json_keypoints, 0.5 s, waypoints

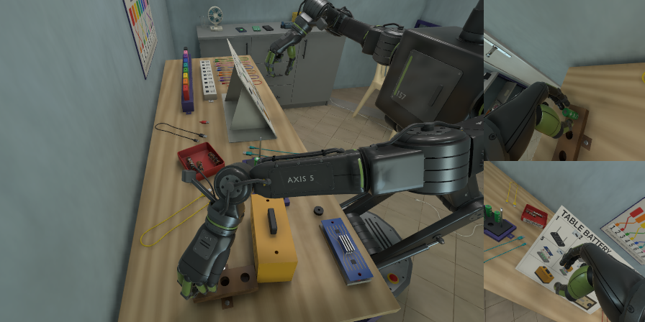R 381 -323 226, 0 2 -100, 100 -1 0, 36, tips 15 21 124, 23 72 125, 7 72 125, -10 40 66, -21 39 59. L 716 288 70, 0 -1 -100, -70 -71 0, 26, tips 15 -26 124, 24 -67 125, 7 -68 125, -10 -40 66, -21 -39 59. Base. Camera 671 503 566, -13 -73 -67, -98 18 0
{"right": {"points": [381.8, -325.3, 346.0, 353.3, -322.8, 226.1, 409.2, -323.3, 225.9], "thumb": [15.0, 21.3, 124.1], "index": [23.4, 72.3, 125.2], "middle": [6.7, 72.2, 125.1], "ring": [-9.8, 40.1, 65.9], "little": [-21.0, 39.5, 59.4]}, "left": {"points": [715.3, 288.7, 189.6, 699.4, 271.1, 69.7, 731.8, 304.0, 69.4], "thumb": [14.5, -26.4, 124.0], "index": [24.0, -67.3, 125.3], "middle": [6.6, -67.7, 125.0], "ring": [-10.2, -39.9, 65.9], "little": [-21.1, -38.9, 59.4]}, "base": [0.0, 0.0, 0.000]}

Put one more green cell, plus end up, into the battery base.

{"right": {"points": [381.3, -325.4, 346.2, 352.8, -322.9, 226.3, 409.1, -323.4, 226.1], "thumb": [15.2, 21.3, 124.1], "middle": [6.9, 71.7, 124.7], "ring": [-9.9, 40.1, 65.6], "little": [-20.7, 39.5, 59.5]}, "left": {"points": [715.1, 288.5, 187.9, 699.2, 270.9, 68.0, 731.7, 303.8, 67.8], "thumb": [14.6, -26.2, 124.0], "index": [24.0, -67.4, 125.2], "middle": [6.8, -67.6, 125.0], "ring": [-10.3, -39.8, 65.8], "little": [-20.7, -39.0, 59.6]}}
